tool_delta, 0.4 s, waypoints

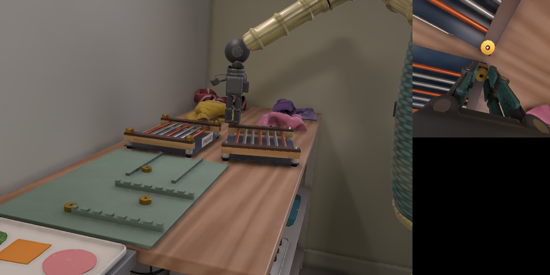R 108 287 1446, 0 100 0, 16 0 99, 22. Base. Camera 366, 1 24 97, 100 -5 0

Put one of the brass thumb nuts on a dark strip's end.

R501501499500500602492 B500500500
